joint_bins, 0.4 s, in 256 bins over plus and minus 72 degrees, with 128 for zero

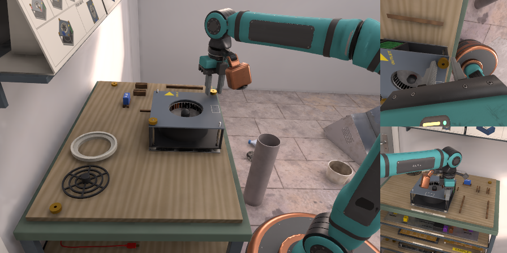R joints 35 -7 104 0 84 -152, 489 -292 127, 0 1 -100, -89 -46 0, 34. Camera 528 585 560, 3 -83 -56, -99 -8 7

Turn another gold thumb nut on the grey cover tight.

128 128 128 128 128 123 45
